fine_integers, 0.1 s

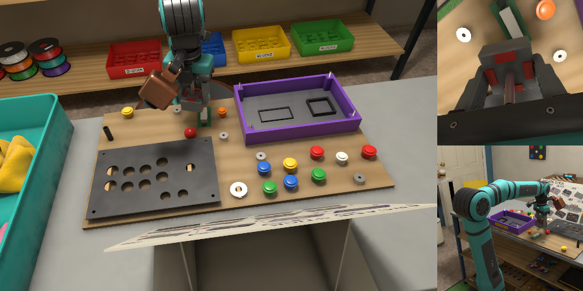R 491 -122 111, 0 -1 -100, 64 77 -1, 55. Camera 1074 -308 610, -61 25 -75, 45 89 -6
49052,-12164,11141,10649,29539,-159,5537

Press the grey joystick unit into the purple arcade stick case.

51682,-5013,11768,9683,29907,-58,4289
